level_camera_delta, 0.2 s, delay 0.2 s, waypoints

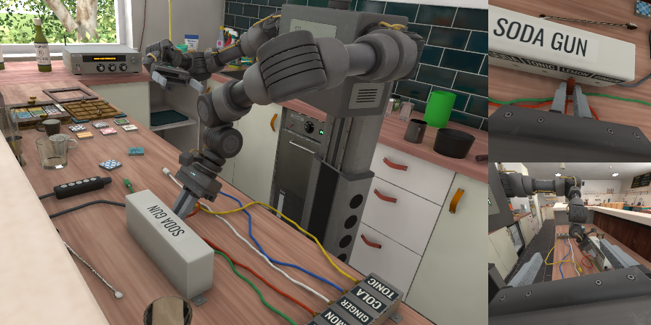R -160 247 1015, 55 7 -83, -81 -21 -55, 110. L -114 474 673, -44 82 -37, -64 0 77, 14. Camera 526, 4 43 90, 100 -9 0

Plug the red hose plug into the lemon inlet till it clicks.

R495502497500500499500 L488499492498499502486
